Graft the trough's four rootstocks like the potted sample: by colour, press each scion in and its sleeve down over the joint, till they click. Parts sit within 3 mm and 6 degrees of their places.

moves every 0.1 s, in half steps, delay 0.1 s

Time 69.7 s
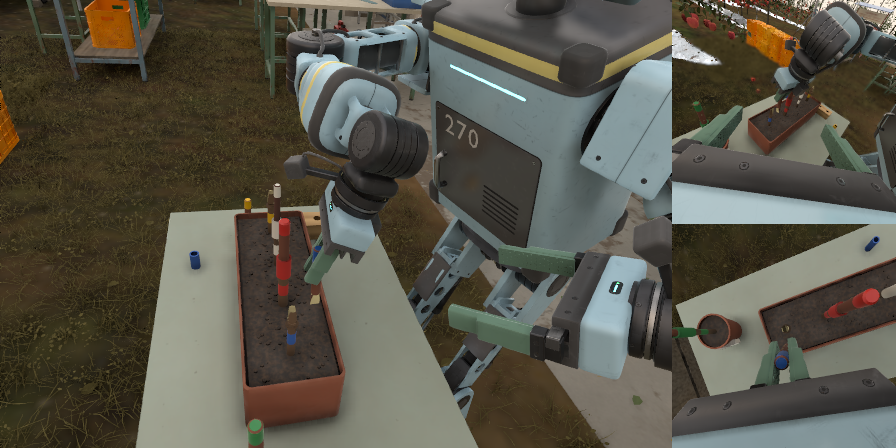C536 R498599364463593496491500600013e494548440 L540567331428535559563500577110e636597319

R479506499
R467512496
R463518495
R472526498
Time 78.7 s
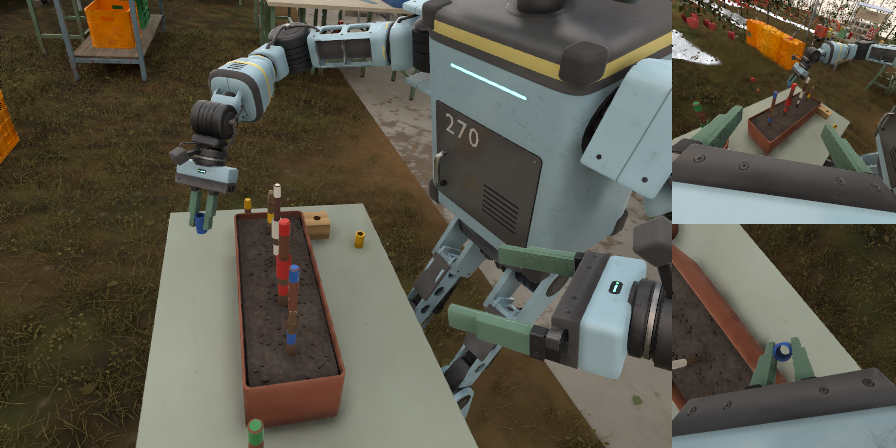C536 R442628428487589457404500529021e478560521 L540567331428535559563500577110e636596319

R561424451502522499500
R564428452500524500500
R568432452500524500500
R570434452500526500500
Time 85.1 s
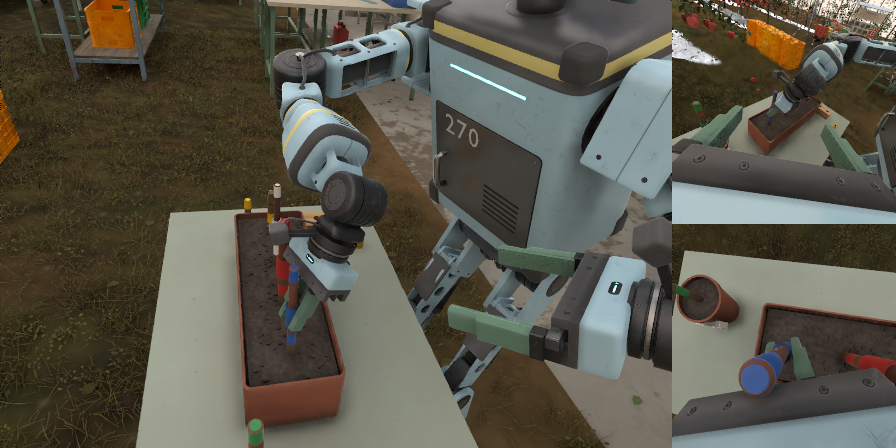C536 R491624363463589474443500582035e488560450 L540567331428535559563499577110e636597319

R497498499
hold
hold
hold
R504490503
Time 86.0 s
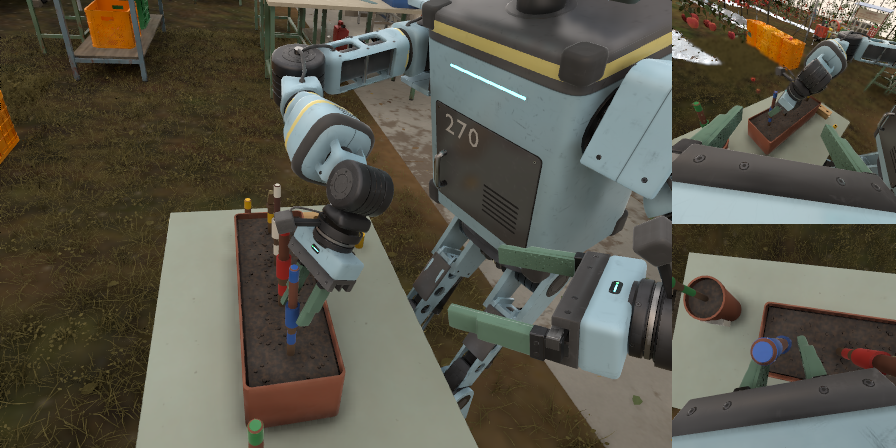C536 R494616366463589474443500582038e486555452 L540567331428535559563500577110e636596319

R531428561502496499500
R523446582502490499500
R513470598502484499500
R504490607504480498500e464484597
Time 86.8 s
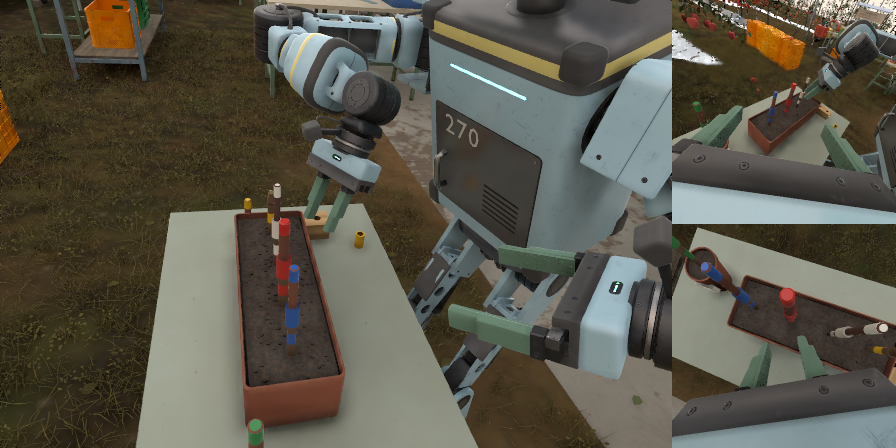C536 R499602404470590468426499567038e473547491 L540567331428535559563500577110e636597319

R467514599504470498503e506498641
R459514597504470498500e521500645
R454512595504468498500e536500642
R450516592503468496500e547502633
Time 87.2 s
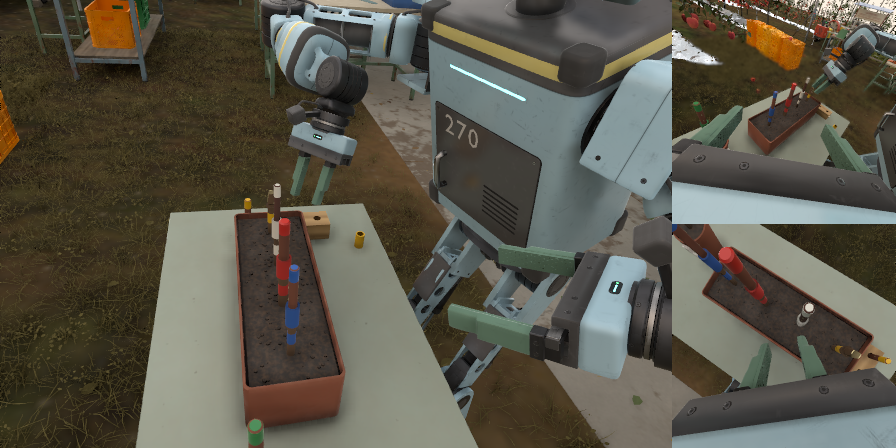C536 R490605426479591464412498548038e477547522 L540567331427535559563500577110e636596319

R447518589503468496500e553504619
R444520588502468499500e557504603
R446524587502470499500
R448526586504470498500
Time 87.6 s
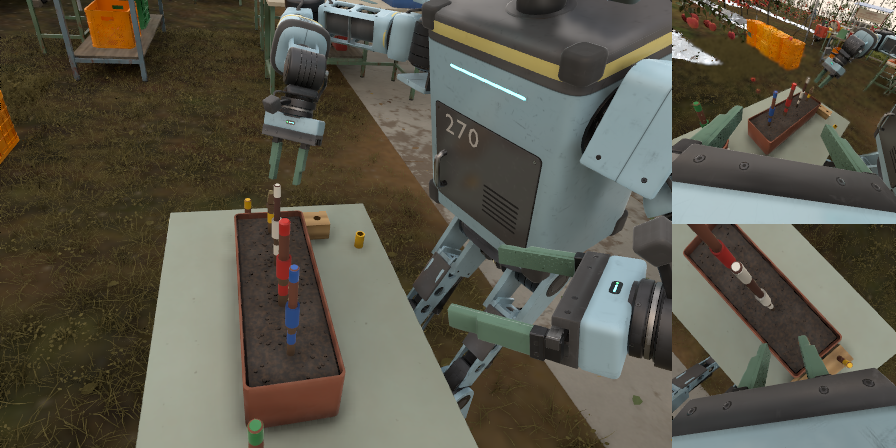C536 R479609446489592462403499526041e490548546 L540567331428535559563499577110e636597319

R447532585504470500500
R447540580503472501500
R447548580502474499500
R448556573502478499500
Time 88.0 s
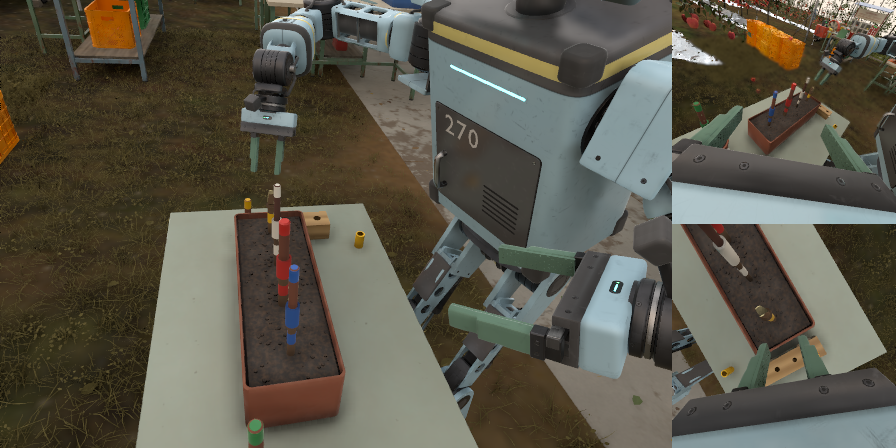C536 R467617464498593462400500505041e498551555 L540567331428535559563500577110e636597319

R452566567502480499500
R463574548502486499500
R473574528501492502500e487510486
R487558510501496502500
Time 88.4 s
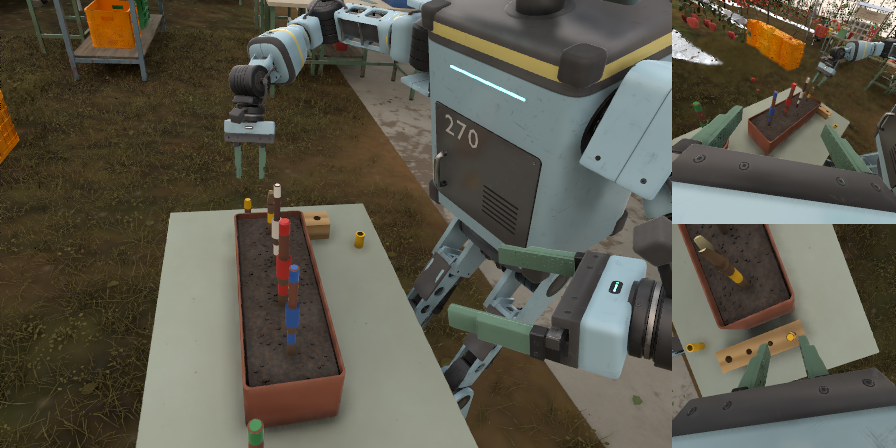C536 R457632477503593463400501493041e498553555 L540567331428535559563500577110e636597319

R496534500
R501518497
hold
hold
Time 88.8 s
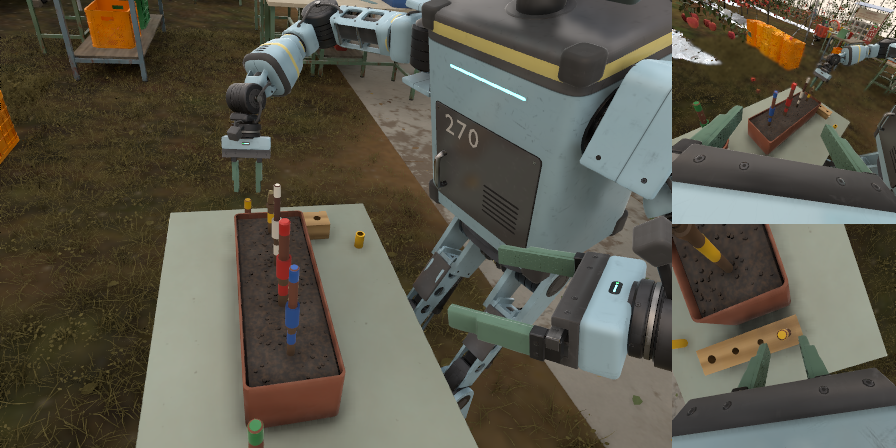C536 R456639477503593464400500491041e497554553 L540567331428535559563500577110e636597319

hold
R498508496
R498520492500500500497
R500534487
R501544484500500500497
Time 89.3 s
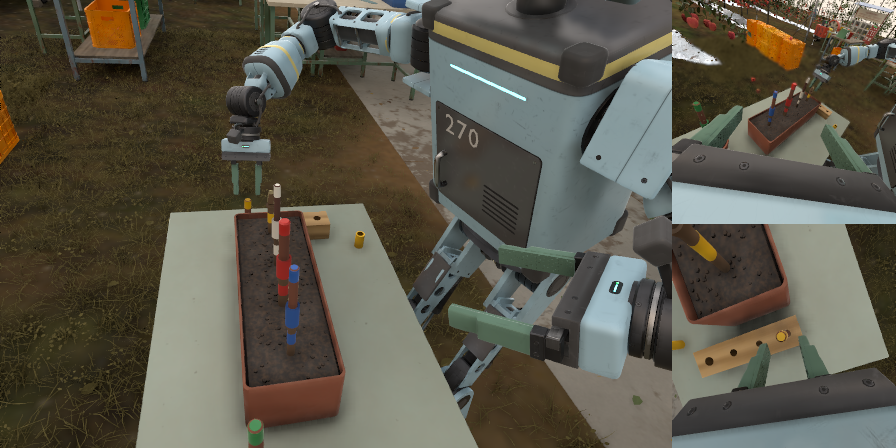C536 R456642476503593464400500491038e495556551 L540567331428535559563500577110e636597319

R500548482
R500546482
R502538486
R502526490
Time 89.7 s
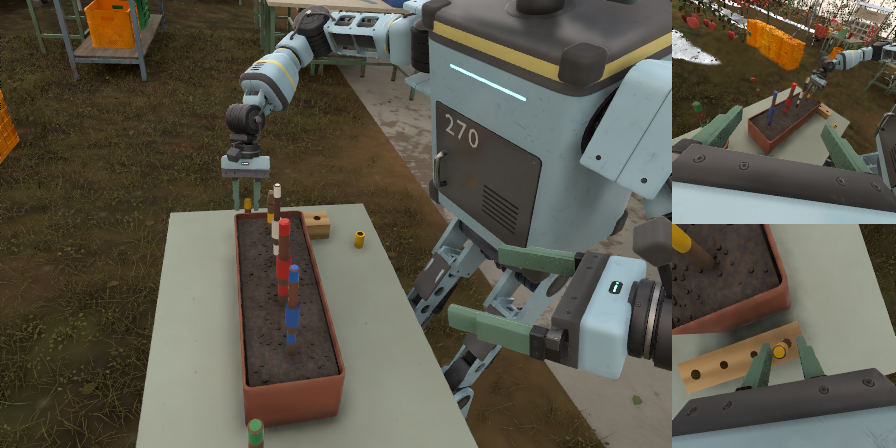C536 R456652472503593464400500491035e491560546 L540567331428535559563500577110e636597319

R500512496
R500504500500500500497
R500500500500500500497
R500500500500500500492
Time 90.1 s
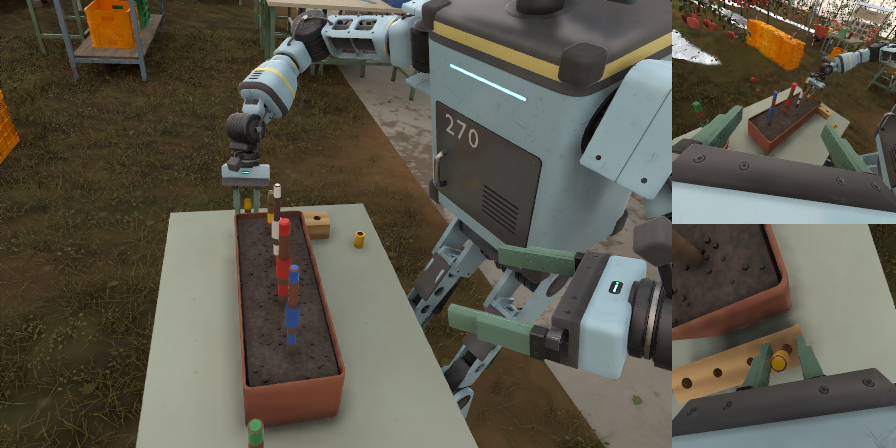C536 R456654471503593464400500491032e491561545 L540567331428535559563500577110e636597319

hold
R500500500500500500483
hold
hold
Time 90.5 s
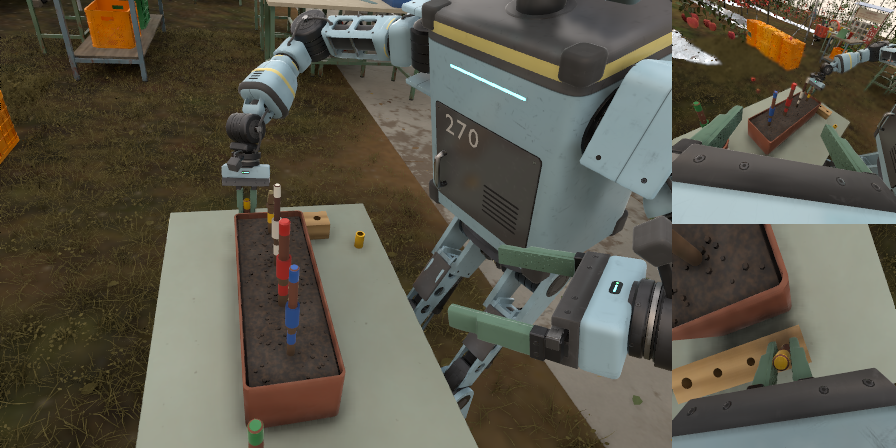C536 R456654471503593464400500491015e491561545 L540567331428535559563500577110e636597319

hold
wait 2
R500488500
R500472500
R500454500
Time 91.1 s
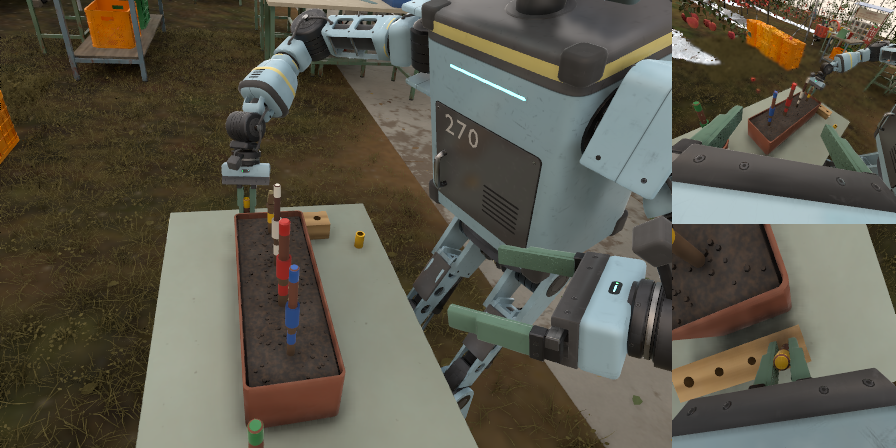C536 R456651471503593464400500491015e491560546 L540567331428535559563499577110e636597319

R500440500
R501434497
R503436496e509474514
R505436491500508500500
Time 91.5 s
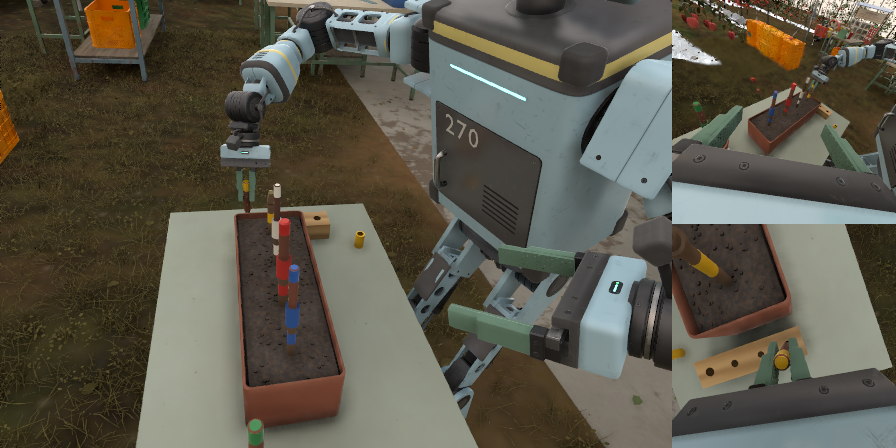C536 R457638471503593464400500491015e494555550 L540567331428535559563500577110e636597319

R508436485500518500500
R511440481500526500500
R512444479502532499500
R512450479500536500500
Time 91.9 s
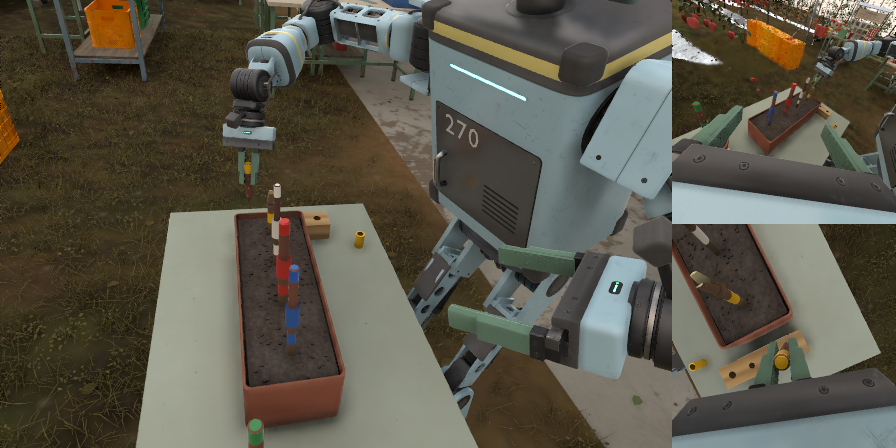C536 R459624467496593464401500510015e496551553 L540567331428535559563500577110e636597319

R513456481500536500500
R513460481500536500500
R513462481500536500500
R514464482500538500500
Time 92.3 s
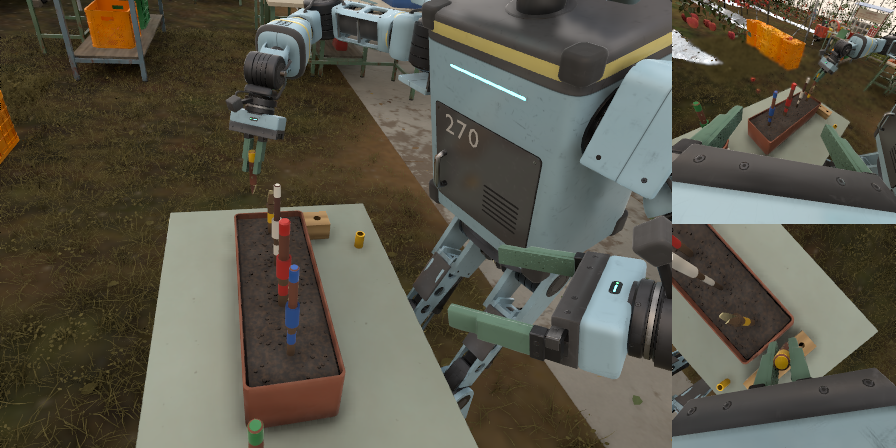C536 R462615463486593466407500537015e496550553 L540567331428535559563500577110e636597319

R514464482500538500500
R514466482500536500500
R516468482502536499500e483484482
R517470483502536499500
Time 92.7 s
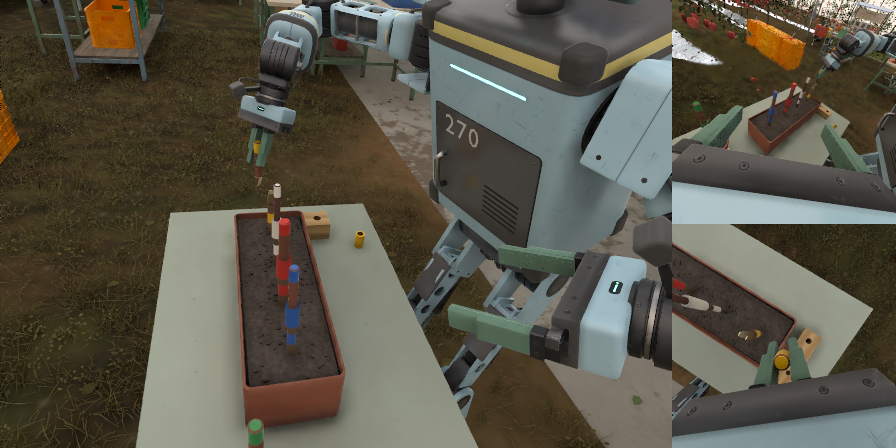C536 R465607459477593471421500561015e494547550 L540567331428535559563500577110e636597319

R517470483500536500500
R518470483500536500500
R518468483500536500500
R520470482500538500500
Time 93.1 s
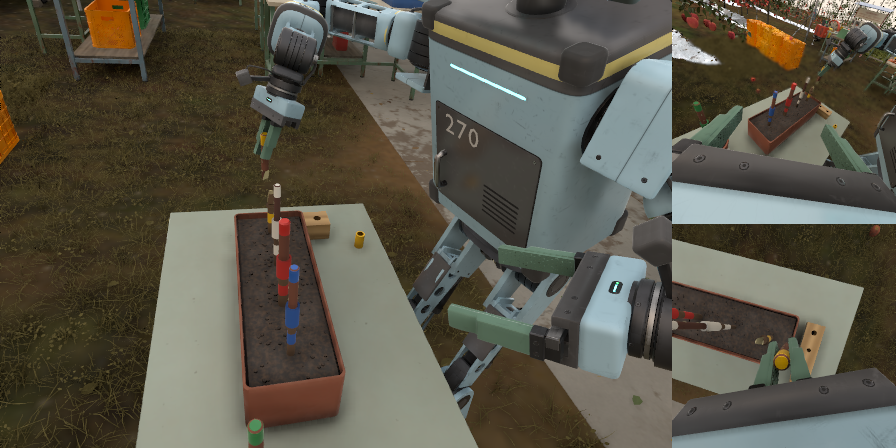C536 R469600455470593478441500580015e489545544 L540567331428535559563500577110e636597319

R520472482500538500500
R522474481500536500500
R526478481502536499500e473478451
R532486478502536499500e471478443
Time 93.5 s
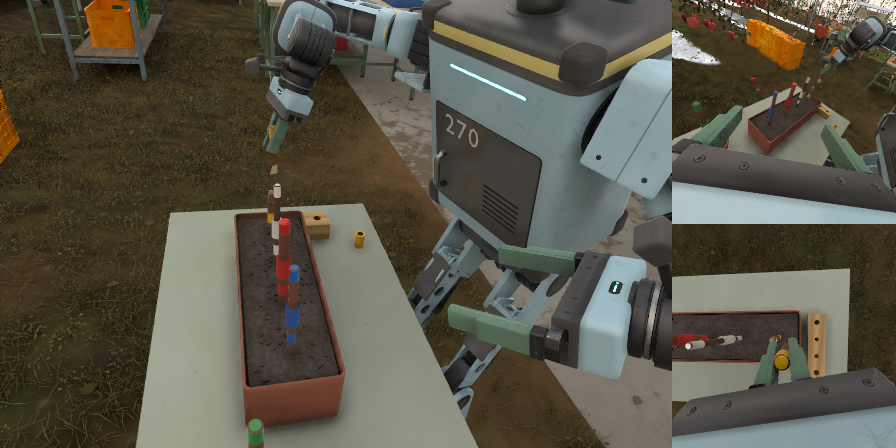C536 R474595451465593488465500594015e483541535 L540567331428535559563500577110e636597319

R536492474500536500500e471484438
R534508473500532500500e473496438
R521520475500526500500e478504444
R501526484499516498500e489510468
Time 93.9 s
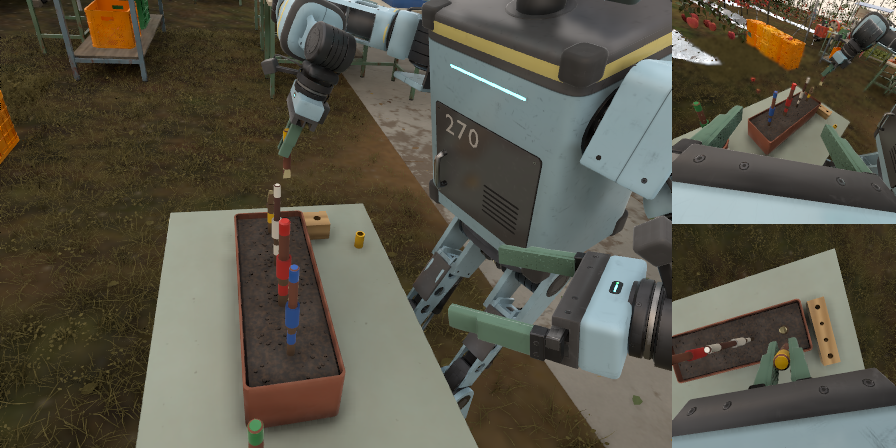C536 R481596446463593496489500599015e478540521 L540567331428535559563500577110e636597319

R488520493
R488510497
hold
hold
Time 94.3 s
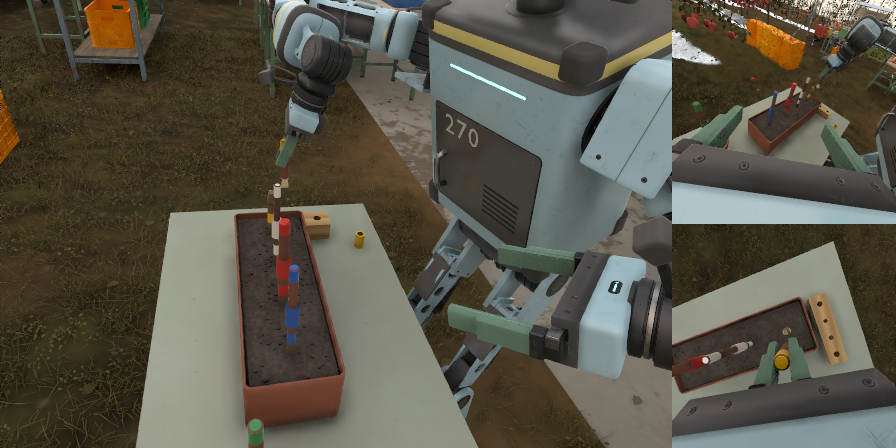C536 R479599444464593497491500600015e477541520 L540567331428535559563500577110e636597319

hold
R487502500
R474508501
R470518501
R471526500
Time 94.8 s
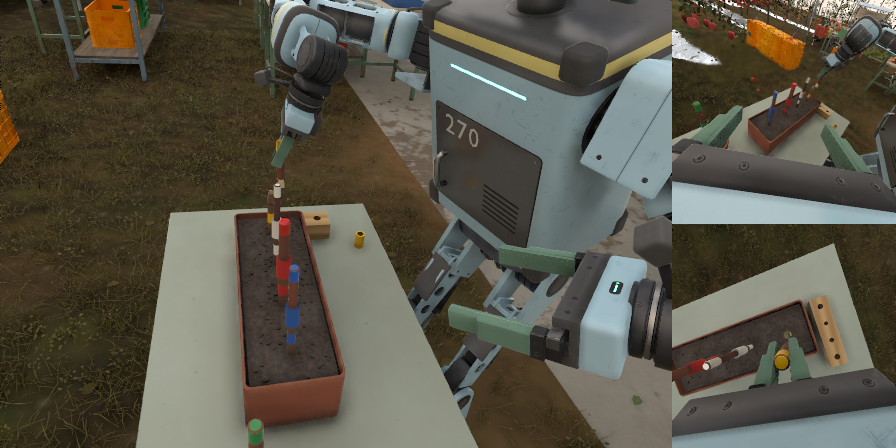C536 R476600444464593497491500600015e477542522 L540567331428535559563500577110e636597319

R482530500
R494532501
R500526500
R500518500
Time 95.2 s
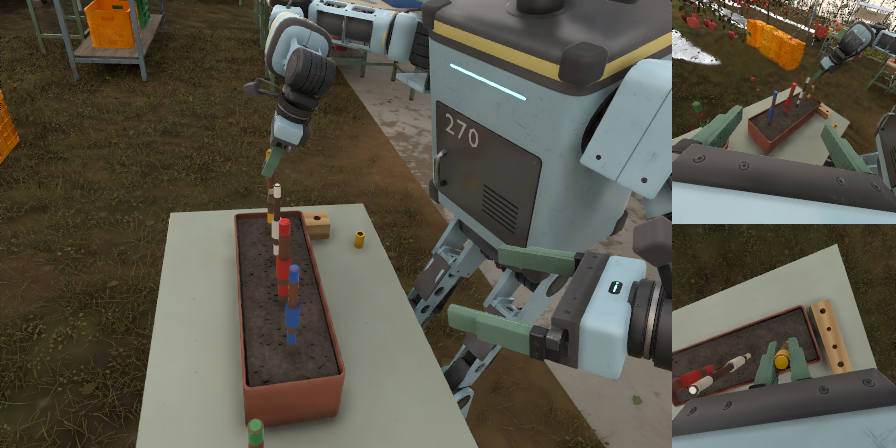C536 R472607444464593497491500600015e477546522 L540567331428535559563500577110e636597319

R500514500
R501516497
R501520497500500500500
R499524498
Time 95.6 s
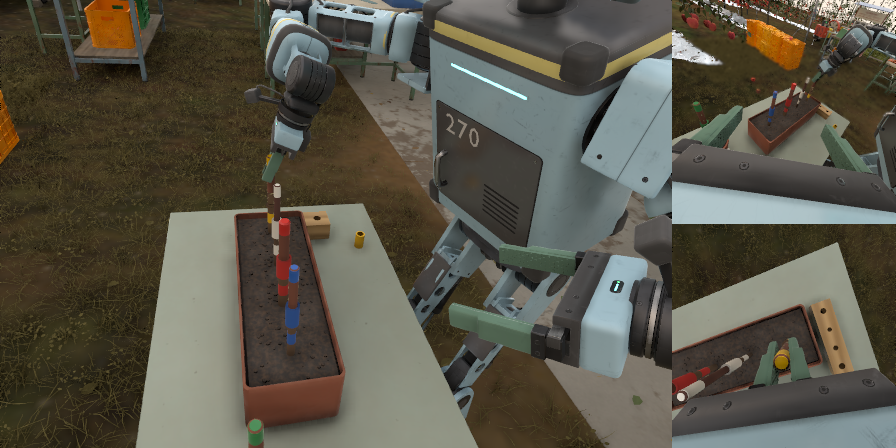C536 R472608445463593497491500600015e477547521 L540567332428535559563500577110e636596319

hold
hold
R499514498e499498498
R499506498501500497521
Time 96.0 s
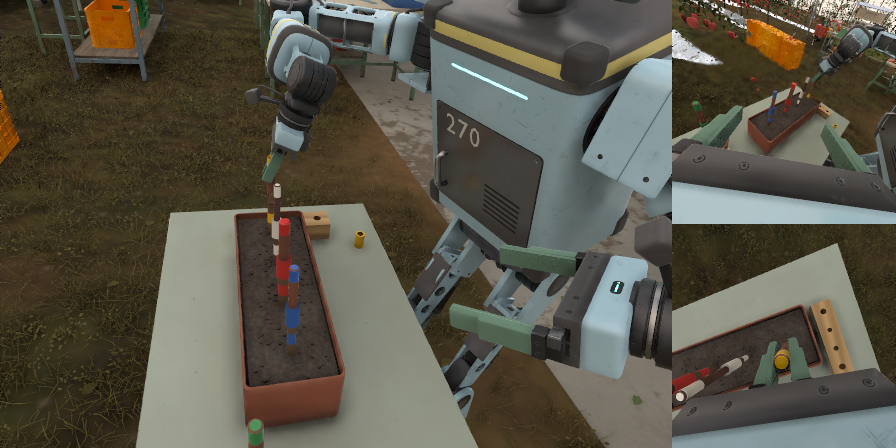C536 R472608445463593497491500600015e477546521 L540567332428535559563499577110e636597319

R501504497
R499502498
hold
hold
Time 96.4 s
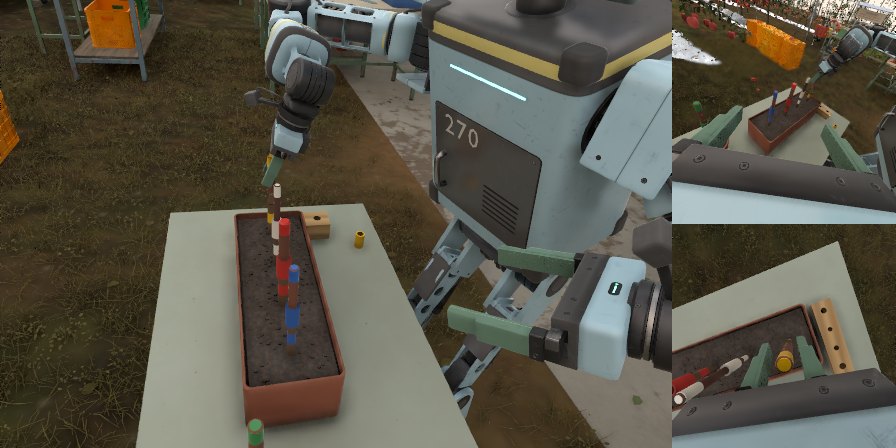C536 R472609444464593497491499600036e477546521 L540567331428535559563499577110e636597319

hold
hold
R504488500 L495508509
R512472501 L489518523499500498495
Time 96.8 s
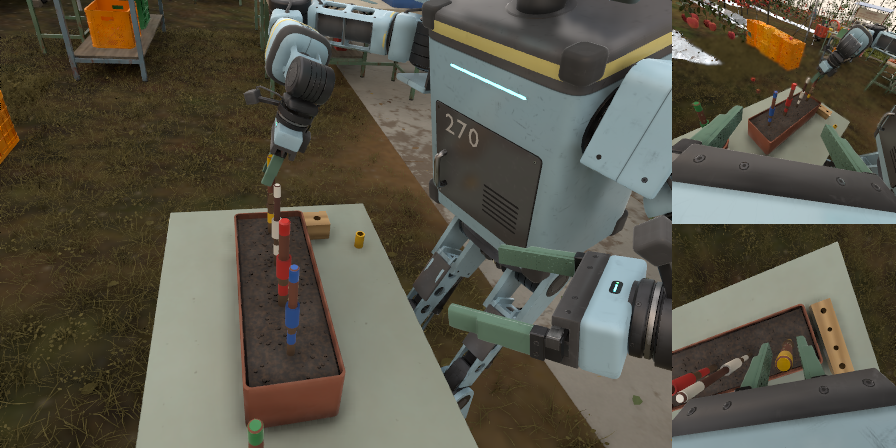C536 R473607444464593497491500600036e477545521 L539568332428535559563500577110e636597319

R519448502 L478532543496500497500
R522428509500498500500 L470546558496502495495
R504426531499490503500 L465556572495502494500
R477436555499482503500 L462560580492502493496
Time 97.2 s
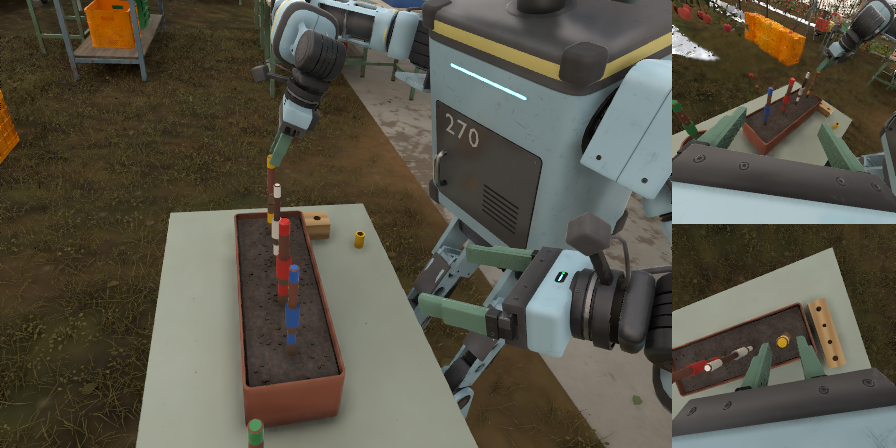C536 R476593447463593496488500599036e479540526 L533577344430539559564500577100e634600321

R456464571497474504500e554494605 L464560583491502491500
R443490576498466505500 L467560584490502489496
R437504578499464507500 L470560587490502489500e457524511
R437508578497466508500 L473558588489504490495e449530519
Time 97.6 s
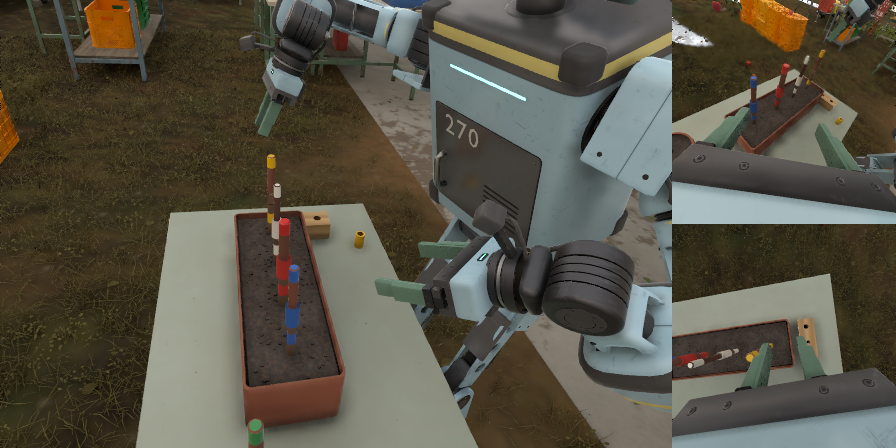C536 R464589464461591486465500594036e493542549 L525591363434549557565500576092e627604323

R444504577498476505500 L475558589489504490500e445532524
R452494571499486503500 L478556590488502488496e441534530
R467488551501492502500 L483554592488502488500
R480486529 L488552592488504488495
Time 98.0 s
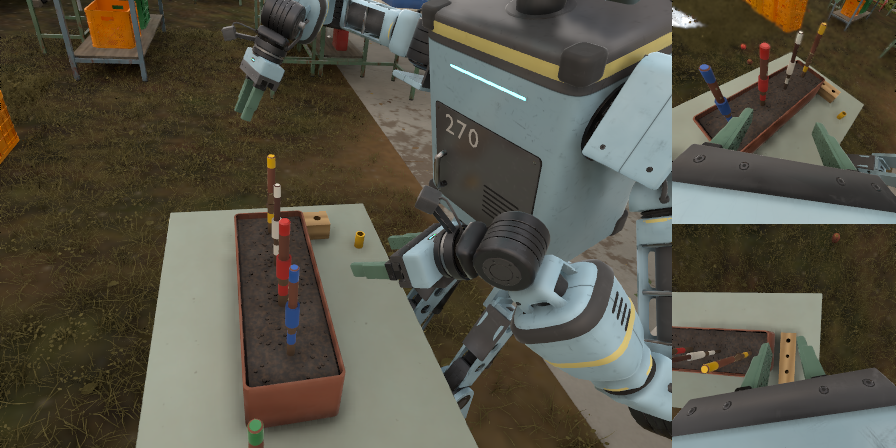C536 R453588478461590480454500589036e505545561 L520603383440559554567501574083e614611329

R491494513 L493552594487504486500
L498550594487504486496
L502548594488502488500
R502500499 L505548595488502488495
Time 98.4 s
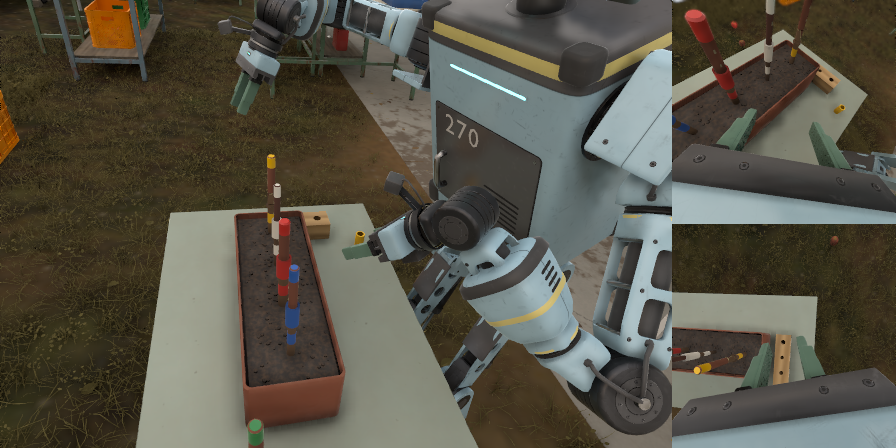C536 R452587480461590480453500588036e506545561 L519615404447570549569501572074e602618341

L509550595490504487500
L511550594490504487496
L516550594488504488500
L517548593488504488496
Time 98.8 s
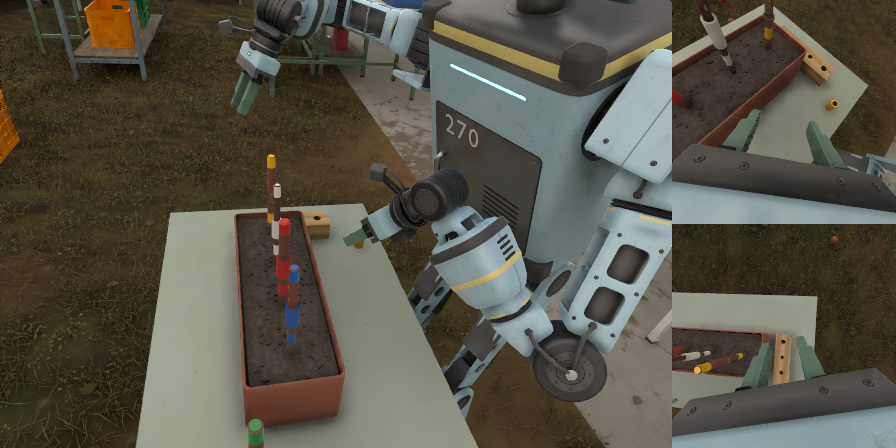C536 R452587480461590480453499589036e506545561 L521626425456578544571501570065e593623356

L520548594490502489500e483518577
L522548594491502491495e477510564
L524548593491502491500e456492538
L525548595491504491496e438480529
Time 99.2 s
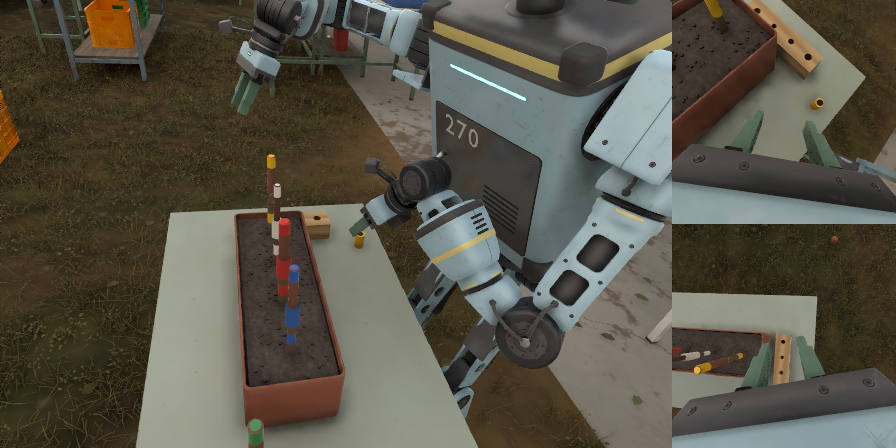C536 R452587480461590480453499589036e506545561 L526637446463585538572501569056e586625369

L524548593493504490500e435476531
L524552588494502492500e435474535
L518558576496500495500e438470529
L508562558498500496500e449470519
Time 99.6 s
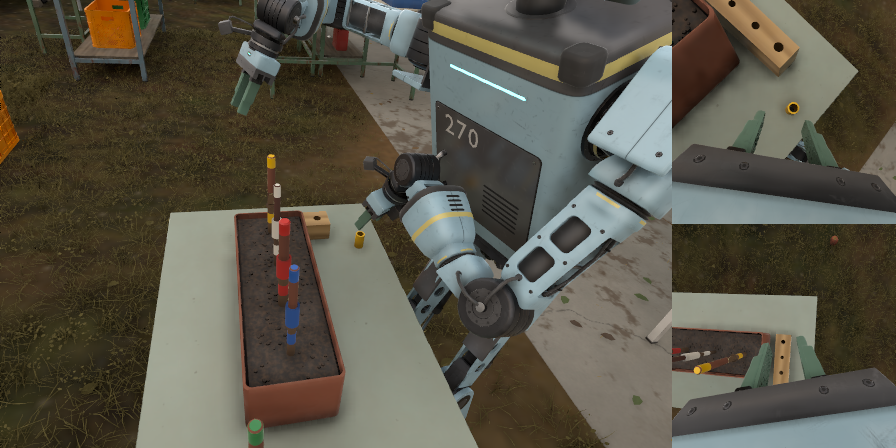C536 R452587480461590480453499589036e506545561 L530649466467588534573501568052e572619377

L499552531e473482513
L497534512501502497497
L499518503
L500504500500500500500
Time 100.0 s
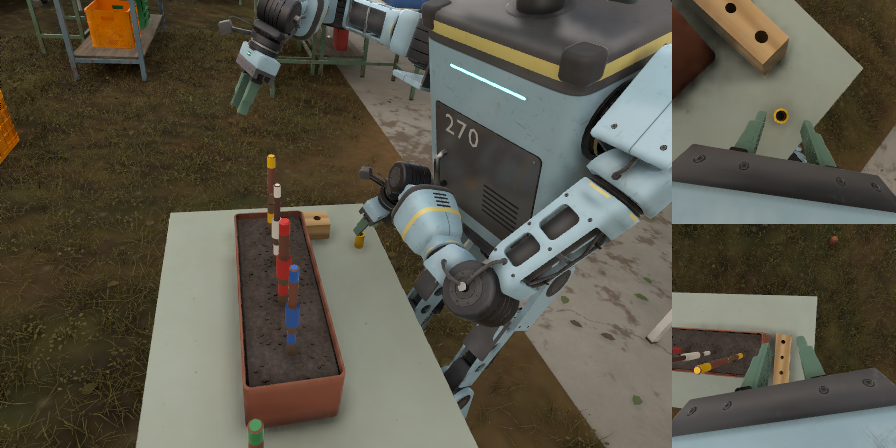C536 R452587480461590480453499589036e506545561 L530657470469589534574500567049e569617378

L500500500
hold
hold
hold
L492508502
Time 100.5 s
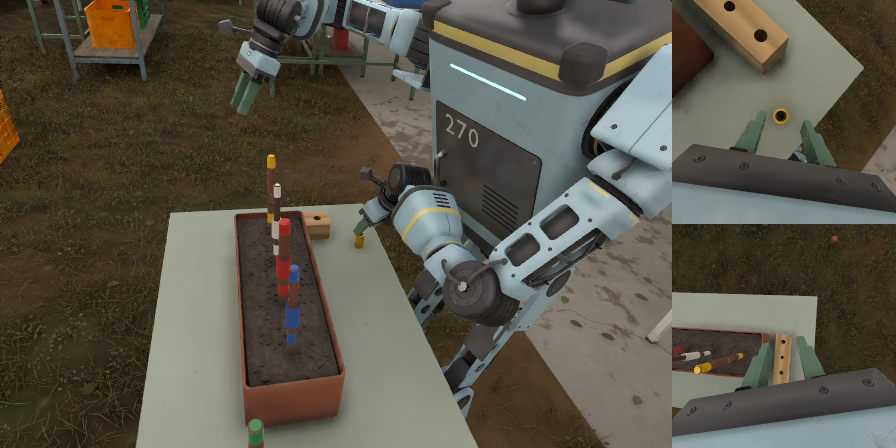C536 R452587480461590480453500588036e506545561 L530657470469589534574500567049e569617379

L484518503500500500494
L485534505
L489544505500500500494
L495540503
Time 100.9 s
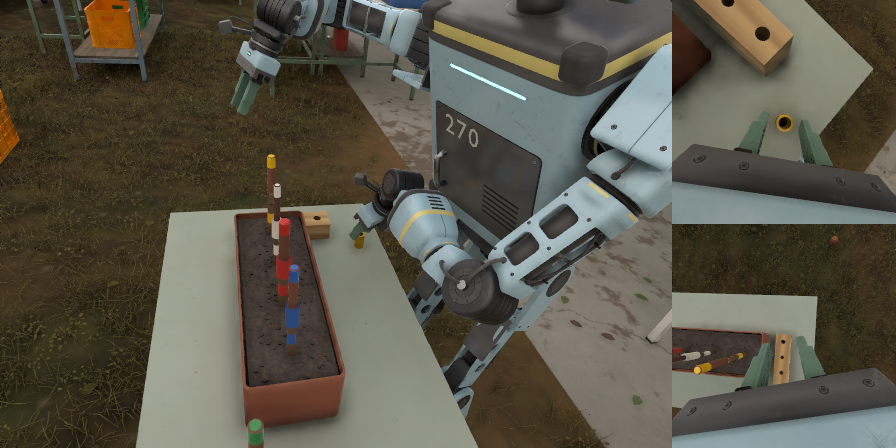C536 R452587480461590480453500589036e506545561 L527664471469589534574500567041e569618380

L498530501
L500516500
hold
L500500500
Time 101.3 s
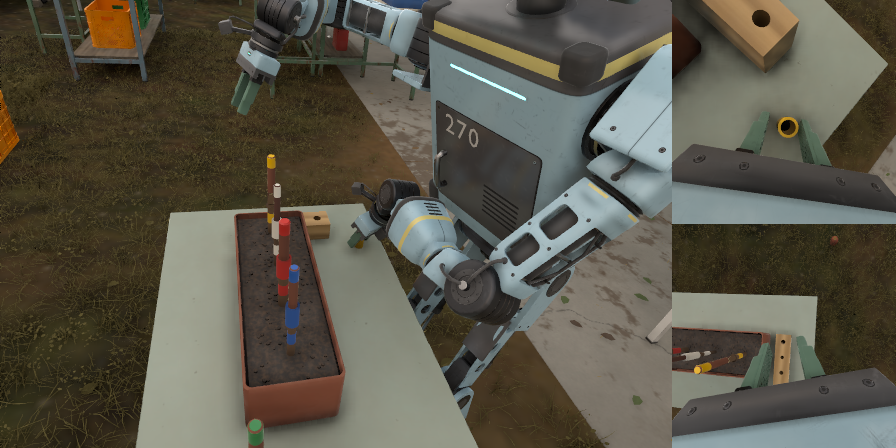C536 R452587480461590480453500589036e506545561 L527668471469589534574500567041e570618380

L500500500500500500491
hold
hold
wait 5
L500500500500500500479
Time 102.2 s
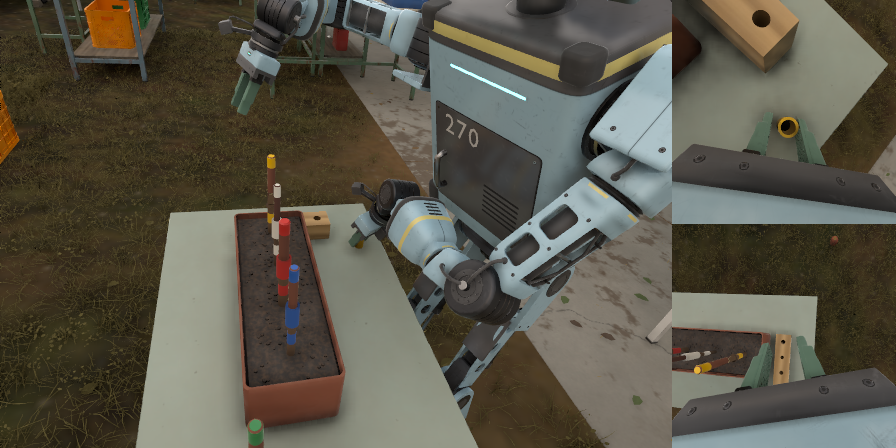C536 R452587480461590480453500588036e506545561 L527668471469589534574500567032e570618380

hold
hold
hold
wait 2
L500488500
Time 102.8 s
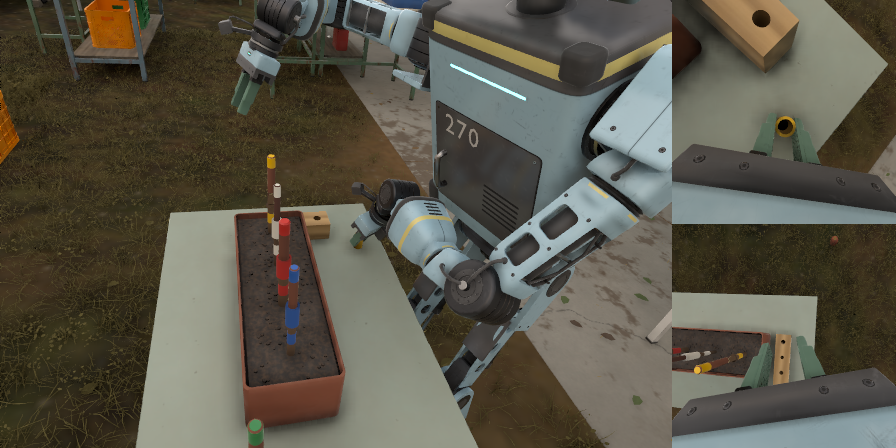C536 R452587480461590480453500589036e506545561 L527668471469589534574500567022e570618380

L499472498
L497450495
L492428493500498500500
L482412484500492500500
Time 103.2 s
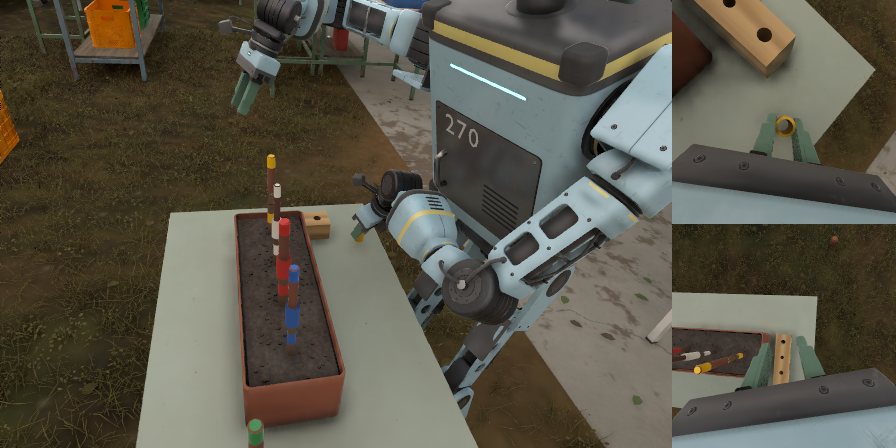C536 R452587480461590480453500588036e506545561 L526657470469589534573500568022e567616379

L475406474500486500500e460470486
L467406467500482500500e449458482
L464408466500478500500e452458487
L463410464499476498500e447446485
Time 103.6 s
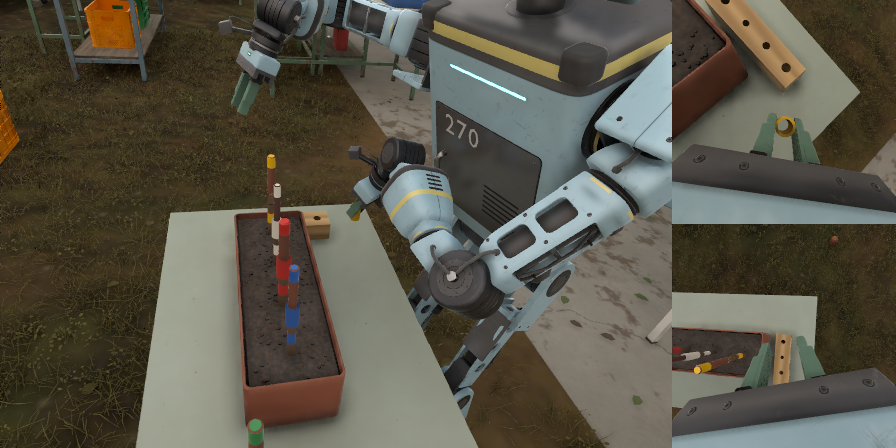C536 R452587480461590480453500588036e506545561 L519636464464588530564500577022e558608376

L463412464499476498500e438428481
L461410463498474501500e440420480
L462412461498474501500e441412479
L459414460499474498500e443400474
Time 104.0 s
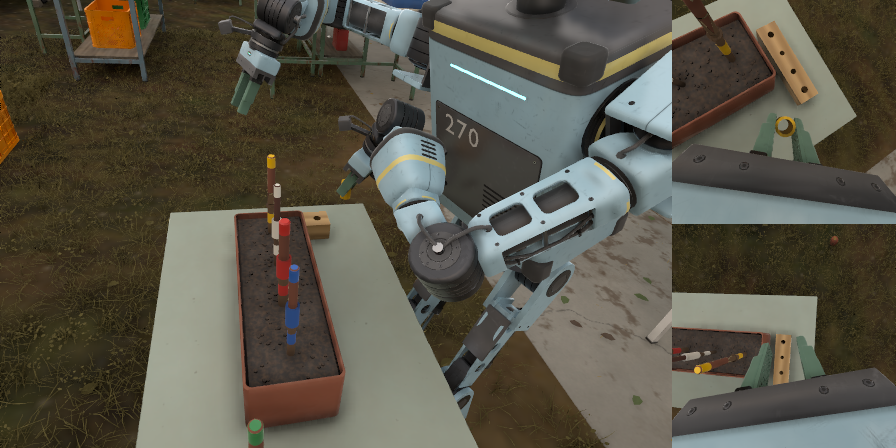C536 R452587480461590480453500589036e506545561 L511616455459589522547500588022e545591371

L457414460499474498500e454402477
L453416460500474500500e465404481
L447420463500474500500e474416486
L437426465500478500500e479418488
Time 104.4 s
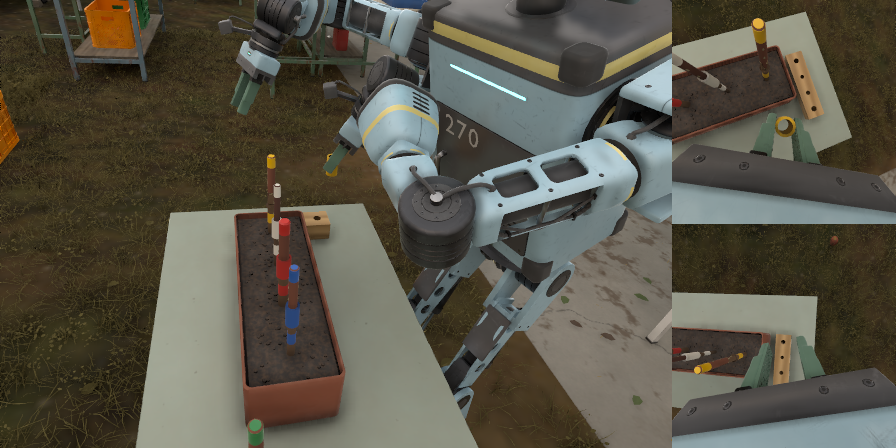C536 R452587480461590480453500589036e506545561 L501597447456589513529500596022e537570367

L430436469498480501500e486430493
L425454476498484501500
L425476487500490500500
L445496495
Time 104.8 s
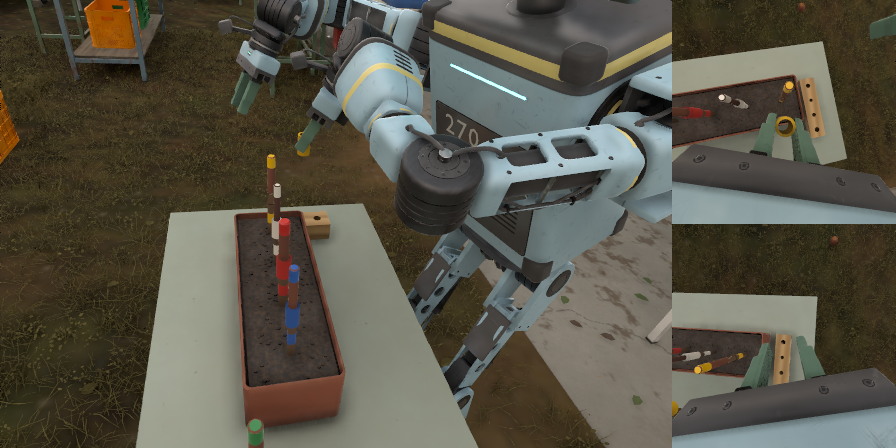C536 R452587480461590480453499589036e506545561 L485587441455589508517500599022e534559368

L466506498
L485508501
hold
hold
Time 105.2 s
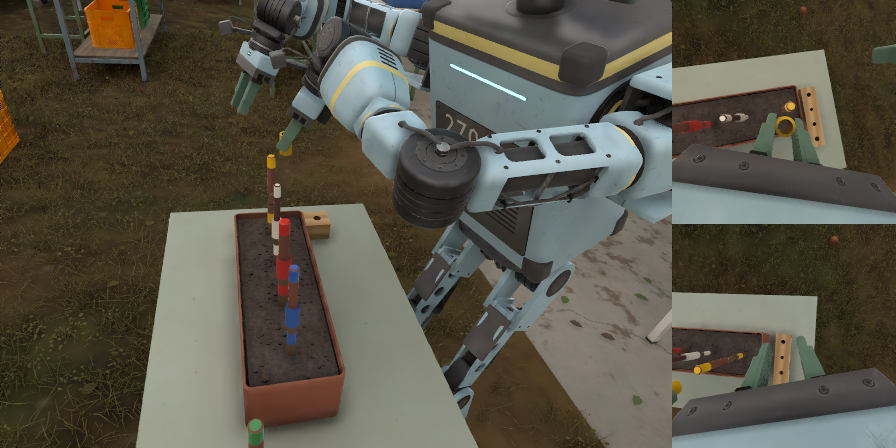C536 R452587480461590480453500588036e506545561 L480588441455589508517500599022e534559369

hold
L491500504
L480500509
L470502516
L463504520
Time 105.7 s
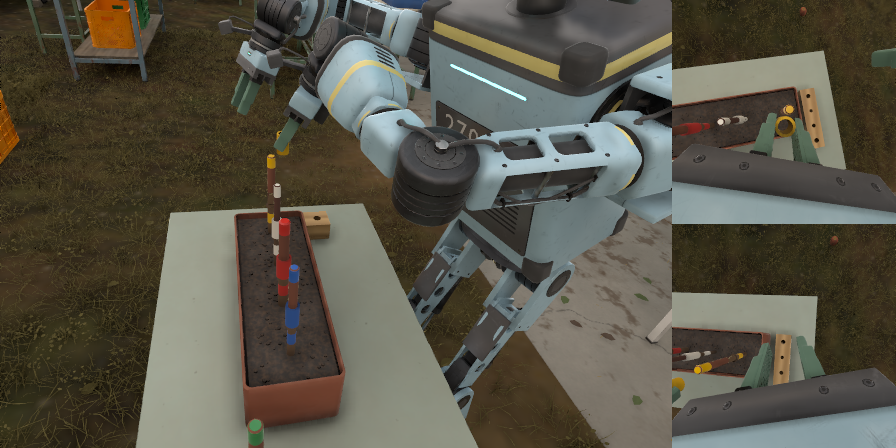C536 R452587480461590480453499589036e506545561 L477588443455589508517500599022e533559372

L474510515
L489516505
L498512501
hold
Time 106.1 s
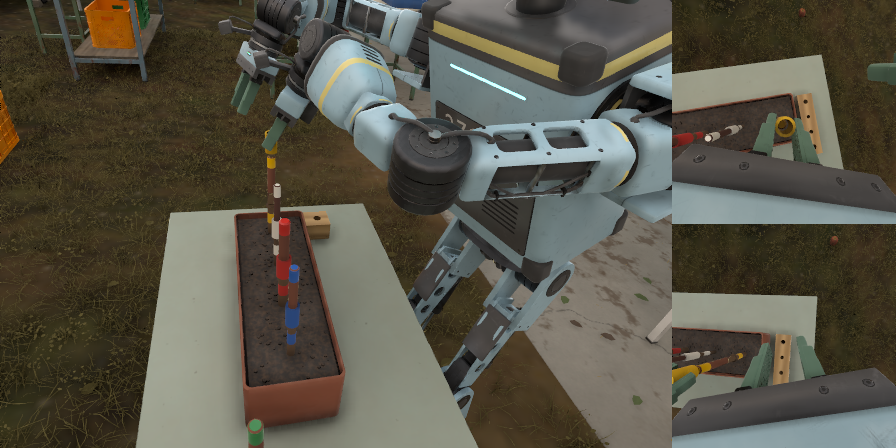C536 R452587480461590480453500589036e506545561 L473590445455589507517500599022e533559375

hold
hold
L500512500
L500526500
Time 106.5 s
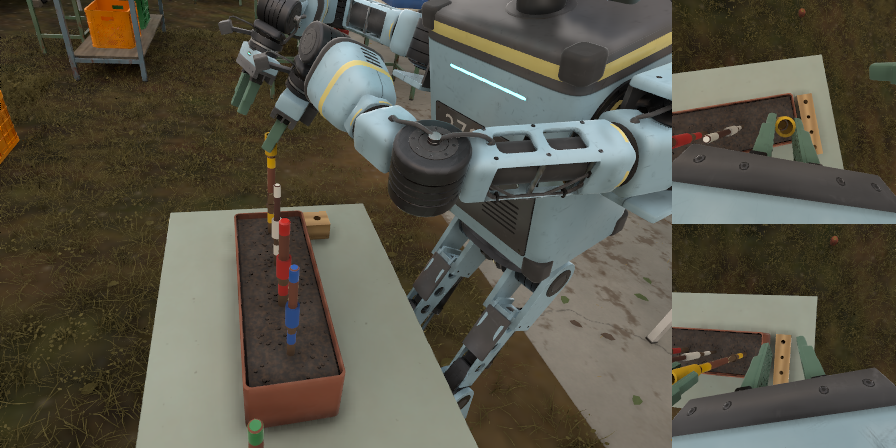C536 R452587480461590480453500588036e506545561 L473591445455589508517500599022e533559375

L500546500
L500562500
L500570500
L500572500
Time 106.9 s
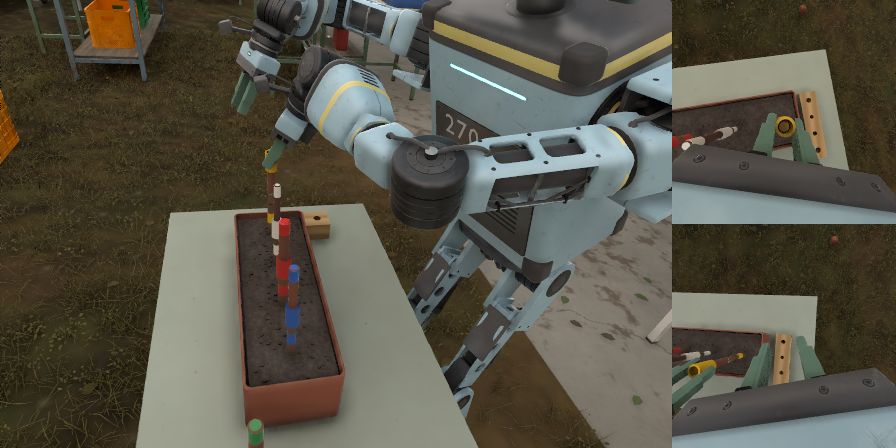C536 R452587480461590480453500588036e506545561 L473604445455589507517500599022e534566374

L500570500
L500566500
L500552500
L500534500
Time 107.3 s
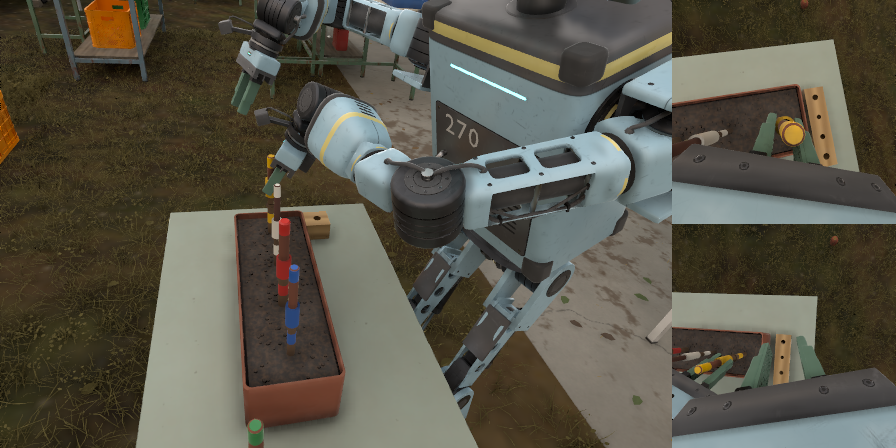C536 R452587480461590480453500589036e506545561 L473618445455589507517500599022e536573374

L500514500
L500504500
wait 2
L500506500
L500512500
